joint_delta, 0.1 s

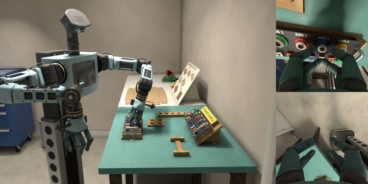R joints 102 93 -107 122 87 -87 -145, 364 -390 111, 0 0 -100, -99 11 0, 38, tips 18 -27 131, 19 27 131, -19 26 131, -19 -26 131. L joints 82 35 -97 103 -80 77 9, 381 59 57, -27 -17 -95, 54 -84 0, 19, tips 19 18 131, 19 -17 131, -19 -7 128, -19 6 127. Torso joints 719. Base. Camera 951 -1045 561, -42 87 -26, 90 43 -3

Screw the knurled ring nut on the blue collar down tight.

R500500500500500500500501i500501500m500500500r500500500 L509429491442497606166485t500492498i500512496m500500499r500500499 B500500500
